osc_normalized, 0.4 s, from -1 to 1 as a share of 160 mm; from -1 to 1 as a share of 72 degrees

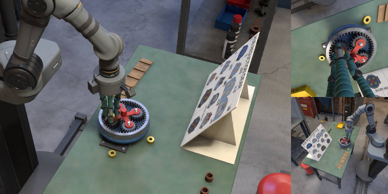R 440 -24 93, -1 1 -100, -40 92 1, 26. Base. Camera 858 -919 1135, -22 68 -70, 94 34 3

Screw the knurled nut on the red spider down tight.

[0.000, 0.000, 0.000, 0.002, 0.001, -0.040, 0.68, 0.000, 0.000, 0.000]
